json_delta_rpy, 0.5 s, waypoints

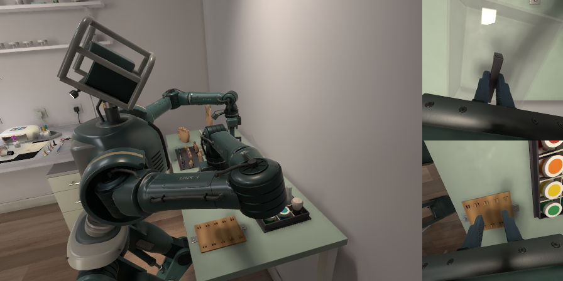R 305 -101 121, -1 0 -100, 100 -1 -1, 34. L 498 321 111, 0 0 -100, 23 97 0, 13. Base. Camera 153 -710 596, 20 89 -41, 96 -25 -7

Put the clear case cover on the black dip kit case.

{"right": {"position": {"x": 0.0, "y": 0.0, "z": -0.3}}, "left": {"position": {"x": 0.9, "y": -15.7, "z": 38.0}, "rotation": {"roll": 0.0, "pitch": 0.1, "yaw": -3.1}, "grip": 0.00}, "base": {"forward": 0.0, "left": 0.2, "turn_left": 0.0}}
